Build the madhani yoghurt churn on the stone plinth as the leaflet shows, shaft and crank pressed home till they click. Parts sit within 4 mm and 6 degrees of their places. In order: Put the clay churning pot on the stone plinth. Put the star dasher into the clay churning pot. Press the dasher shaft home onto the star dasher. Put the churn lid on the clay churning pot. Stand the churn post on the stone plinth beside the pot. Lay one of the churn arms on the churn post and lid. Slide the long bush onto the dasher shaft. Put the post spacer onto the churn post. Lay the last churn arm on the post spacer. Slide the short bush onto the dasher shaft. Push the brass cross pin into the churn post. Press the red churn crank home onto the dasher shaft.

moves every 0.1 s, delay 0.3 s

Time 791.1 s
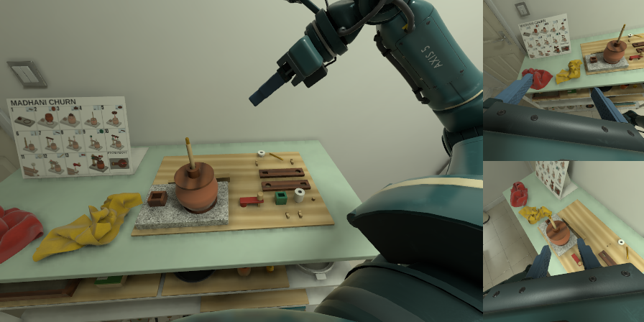C538 R510533346434571527538500593050e603541316 L400529248486551585593537493110e385563165 E468539

B516538446
B516537447
B515536449
B514534451
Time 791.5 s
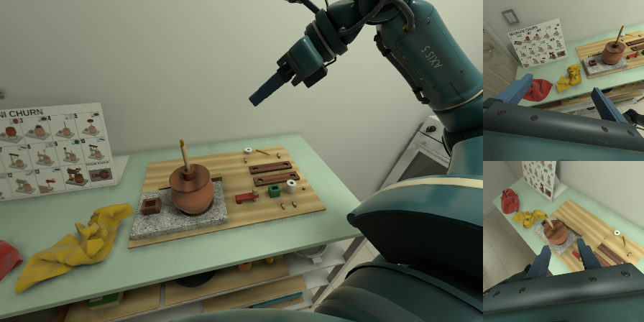C538 R510533346434571527538500593050e603541316 L400529248486551585593537493110e385563165 E468539

B513533454
B512530458
B511527462
B510524466
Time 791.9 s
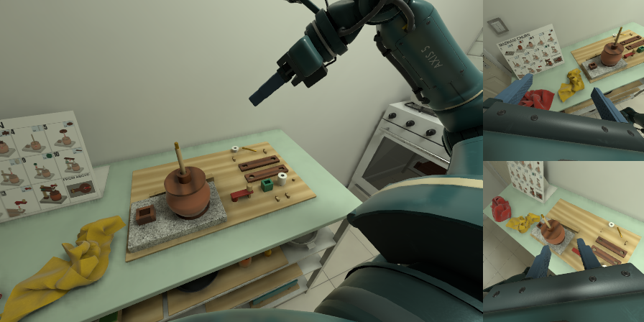C538 R510533346434571527538500593050e603541316 L400529248486551585593537493110e385563164 E468539

B508521471
B507517477
B505513482
B503508488
